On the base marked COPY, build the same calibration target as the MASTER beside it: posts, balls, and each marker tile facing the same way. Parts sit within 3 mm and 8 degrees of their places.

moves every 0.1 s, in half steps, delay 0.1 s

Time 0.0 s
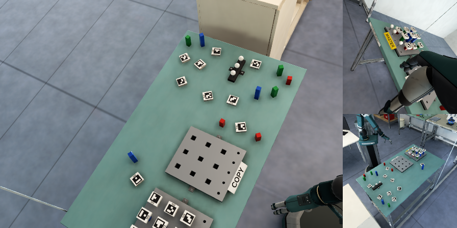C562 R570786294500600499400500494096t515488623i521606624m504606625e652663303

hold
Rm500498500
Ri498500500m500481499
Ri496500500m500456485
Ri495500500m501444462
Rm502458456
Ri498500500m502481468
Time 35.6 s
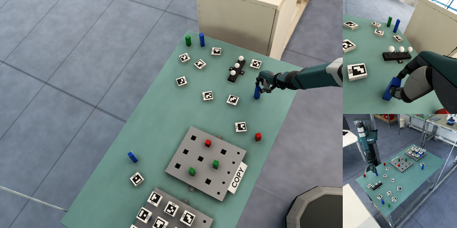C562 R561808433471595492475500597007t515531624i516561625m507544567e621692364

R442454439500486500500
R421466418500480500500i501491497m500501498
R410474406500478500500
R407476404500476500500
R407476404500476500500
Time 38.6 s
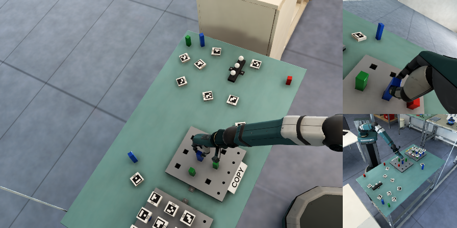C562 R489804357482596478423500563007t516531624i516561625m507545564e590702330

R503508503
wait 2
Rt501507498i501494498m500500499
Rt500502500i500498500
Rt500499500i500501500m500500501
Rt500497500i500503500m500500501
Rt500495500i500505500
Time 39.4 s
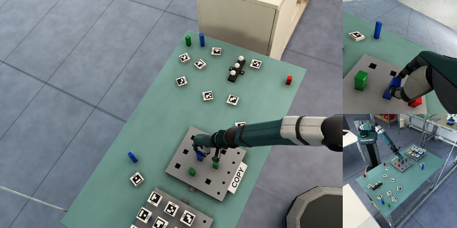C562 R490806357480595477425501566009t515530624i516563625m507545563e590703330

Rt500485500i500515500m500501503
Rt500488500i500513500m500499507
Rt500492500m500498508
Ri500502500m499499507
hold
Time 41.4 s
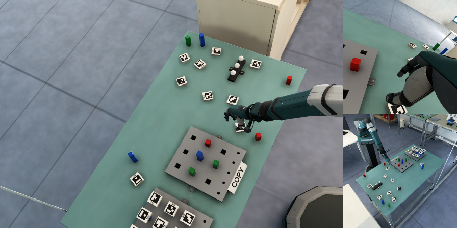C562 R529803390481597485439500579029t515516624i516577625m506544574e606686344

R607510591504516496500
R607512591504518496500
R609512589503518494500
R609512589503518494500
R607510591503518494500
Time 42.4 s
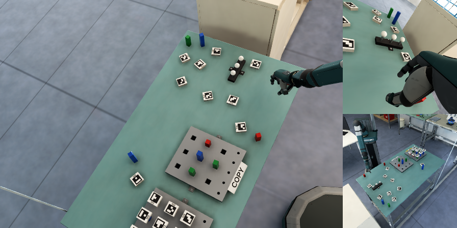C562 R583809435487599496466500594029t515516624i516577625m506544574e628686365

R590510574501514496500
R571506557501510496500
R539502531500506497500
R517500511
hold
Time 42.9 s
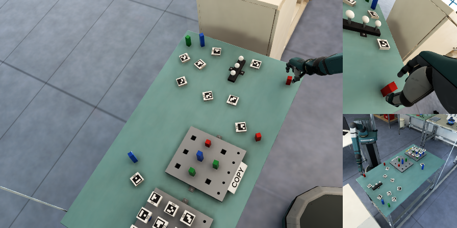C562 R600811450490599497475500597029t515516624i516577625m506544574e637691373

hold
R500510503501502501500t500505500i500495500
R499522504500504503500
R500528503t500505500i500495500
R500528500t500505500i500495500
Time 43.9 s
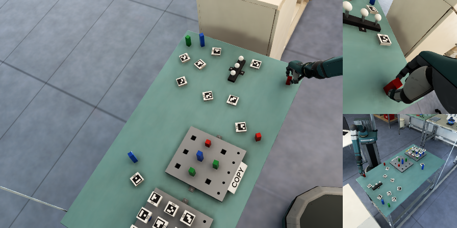C562 R600818450488599497477500597014t515526625i515566626m506544574e637696375

Rt500505500i500494500
Rt500505500i500494500
Rt500503499i500496499
Rt501507497i501493497m500500497
Rt501509497i502491497
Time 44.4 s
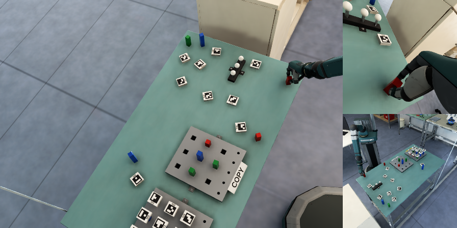C562 R600818450488599497477500597008t515529625i515562626m506544574e637696375

Ri501492497m500500497
Rt501510498i501491498m500500497
R497496497m500500497
R483482480500496500500m500500497
R465466459500492500500
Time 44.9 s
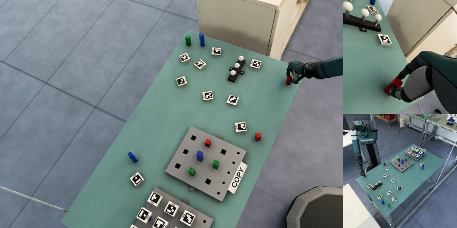C562 R600818450488599497477500597007t515530624i515561626m506544569e636696375

R441466432500484500500m500500497
R423474413500480500500
R411482402500478500500
R411482399500476500500m500500497
R410482398500476500500
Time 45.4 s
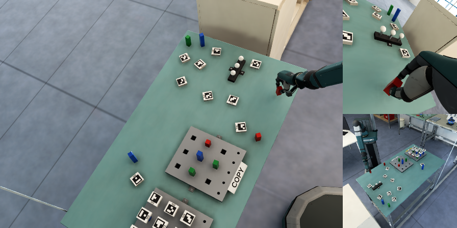C562 R583811430489599496462499592007t515530624i515561626m506544566e630686366

R408480399499476501500
R407482398499476501500i502491497m500501498
R408480396500474500500
R408480396499474499500
R408480396497474500500
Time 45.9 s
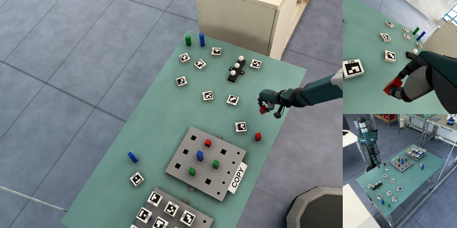C562 R561806405490599494442499582008t515530624i516561626m506545563e620680354

R408482396499474501500
R408482396499474501500
R408480396499474501500
R408480396499474501500
R410482395499476501500
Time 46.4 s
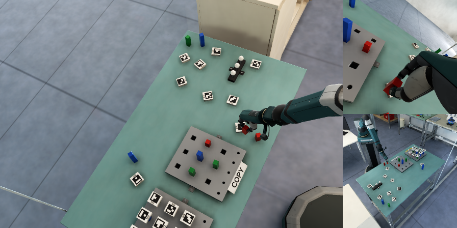C562 R538801379492599491425500566008t515530624i516561626m506545562e611678341

R411482396499476501500
R411482396500476500500
R410480395500476500500
R410484395499478501500
R413496398499480501500t503510498
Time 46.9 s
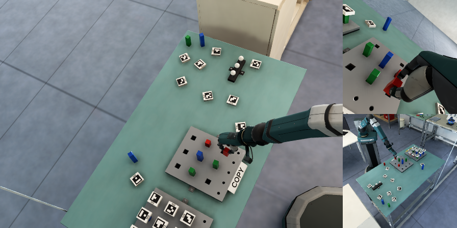C562 R515796353494599490413500549008t515530624i516561626m506545562e603680328

R423530408499482501500
R432564421500484500500
R448572439499488501500
R463560455499492501500
R482534476
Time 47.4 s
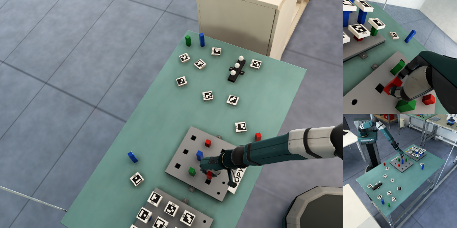C562 R498807333496599488407501536008t516531625i516561626m506545562e592693320

hold
hold
hold
hold
R500504500500498500500
R500510500501498499500
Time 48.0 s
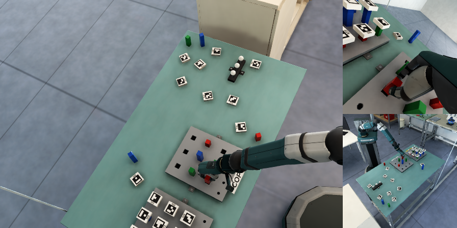C562 R496810331496599488406500535008t516531625i516561626m506545562e589697319

R500514500501498499500
R500516500
R500516500
R501514501
R500514500
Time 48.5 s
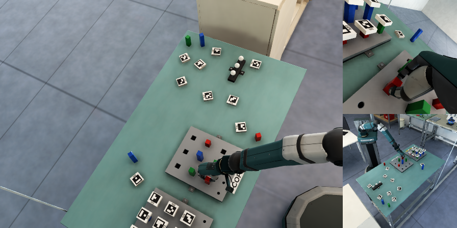C562 R496814331497599489406501534008t516531625i516561626m506545562e588700319

R500514500501498501500
R500510500
hold
hold
Rt500505499i500495499
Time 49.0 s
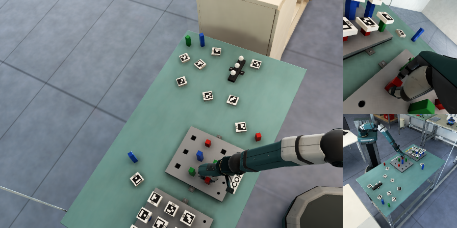C562 R496816331496599489406500533008t516530625i516561626m506545562e587702319

Rt499500500i500500501
R500500500t500498500i500502500
Rt500496500i500504500
Rt500490500i500511499m500500502
Rt499486499i499515499m500497504
Rt499490499m500499508
Ri499506500m500498508
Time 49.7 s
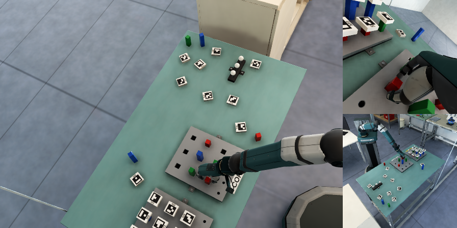C562 R496816331496599489406500533025t516518625i516574625m506543565e587702319

Rt500499500m500500506
Rm500500504
hold
Rm500501502
R501486501
R501460501
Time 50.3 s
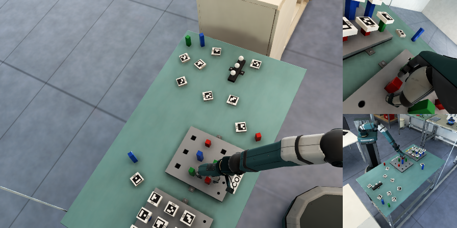C562 R496816331496599489406500533030t515516624i515578625m506543574e587702319

R506446517501500499500
R515452547504502501500
R525460579508504503500
R532462603513504504500
R536468616513506504500
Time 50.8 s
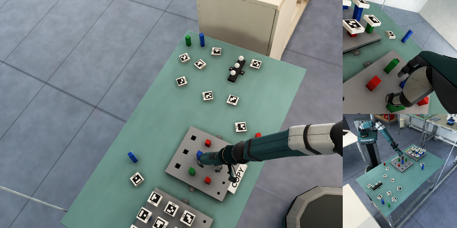C562 R499805343494600494406497535030t515516624i515578625m506544574e592694322

R538482623516506504500
R538498626516506504500
R536506627517506503500
R539508627517506503500
R539508627517506503500
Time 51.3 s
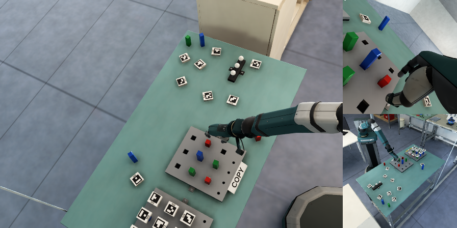C562 R509802374491599508408489539030t515516624i515578625m506544574e598691335

R541508629517506500500
R539508627517506500500
R539506627517506500500
R539506627517506500500
R539508627518506499500
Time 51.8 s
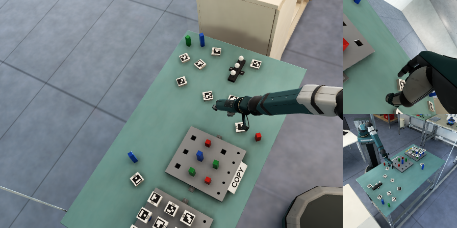C562 R518804407491597523411482542030t515516624i515578625m506544574e602696348

R539508627518504499500
R538508626520504497500
R539508627520504497500
R539508625518504496500
R538508623518504496500
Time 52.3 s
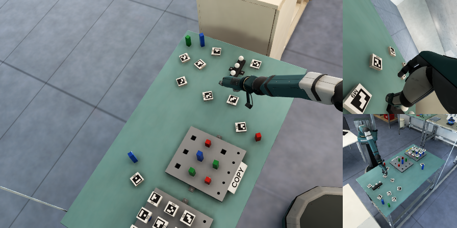C562 R528806440495592538412478542030t515516624i515578625m506544574e607708360

R534508610516504496500
R527510589514502497500
R517510557510502499500
R508504525
R501500507
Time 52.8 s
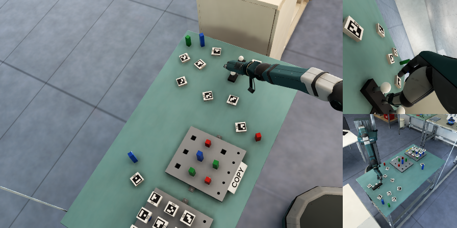C562 R534808463499588548412476542030t515516624i515578625m506544574e611723369

hold
hold
R500512500t499505500i500495500
R501522501500500497500
R501530501t500505500i500494500
